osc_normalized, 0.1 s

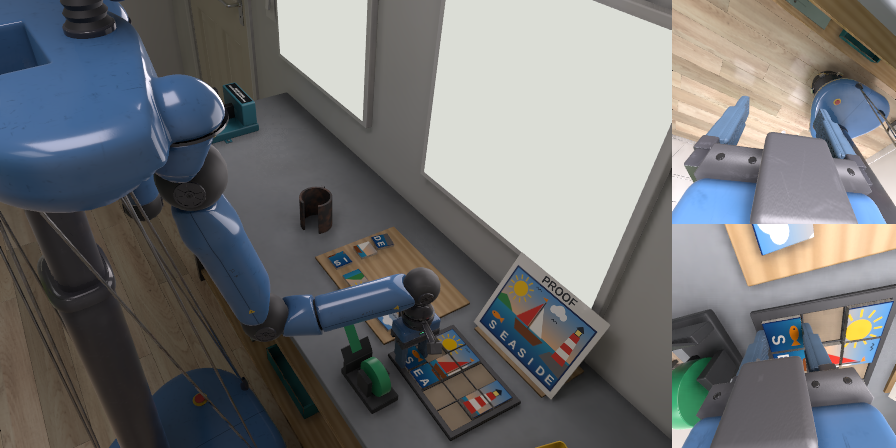R 446 -393 26, 0 0 -100, 99 -11 0, 49. L 173 561 -4, 0 1 -100, 26 -97 -1, 94. Base. Camera -151 -965 1092, 43 63 -64, 83 -56 1

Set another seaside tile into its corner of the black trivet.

[0.000, 0.000, 0.000, 0.000, 0.000, 0.000, -0.37, 0.000, 0.000, 0.000, 0.000, 0.000, 0.000, -1.00, 0.000, 0.000, 0.000]
